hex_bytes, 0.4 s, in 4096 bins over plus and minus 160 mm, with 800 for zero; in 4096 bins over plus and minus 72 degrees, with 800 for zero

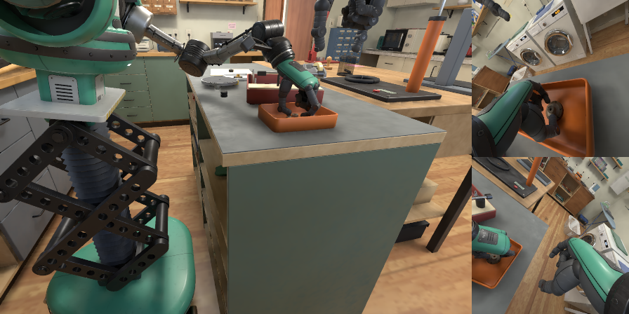R 172 12 433, -1 100 1, 97 1 22, 35, tips 15 12 124, 15 81 126, 6 43 74, -10 40 66, -21 39 60. L 153 185 560, 4 100 -3, -74 5 67, 15, tips 17 -26 107, 18 -67 108, 6 -44 67, -10 -42 58, -22 -42 53. Base. Camera 1057, 1 47 88, 100 -1 0

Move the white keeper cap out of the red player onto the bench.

800800800800800800A2B8008008008008008008008008008008008008008008008037F86EB800800800D9E8047EF7F28008008008007FE82980180F84A80B81982D800800800
